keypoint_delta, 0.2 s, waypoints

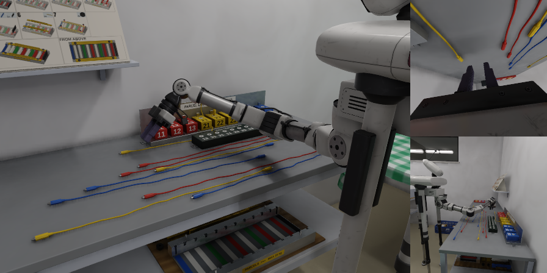R -218 433 1114, -59 73 -34, 51 2 -86, 24. Base. Camera 511, 0 36 93, 100 0 0

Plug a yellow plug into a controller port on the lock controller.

R473518530497497499496496498
